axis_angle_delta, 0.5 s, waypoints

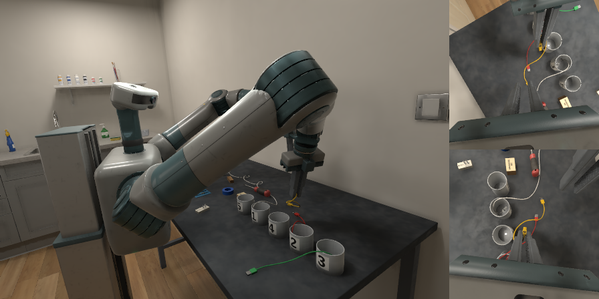R 563 -133 135, 1 31 -95, 100 -3 0, 10. L 644 -15 196, -1 -14 -99, -99 10 0, 20. Base. Camera 133 -793 488, 27 94 -23, 95 -29 -8

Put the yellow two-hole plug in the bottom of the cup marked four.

right position: -7.2 -1.3 -2.5; rotation: -0.98 0.00 0.19 18.2; gripper: 0.0
left position: 1.0 4.7 -0.6; rotation: 0.87 0.23 0.44 0.2
base: 0.0 0.0 0.0
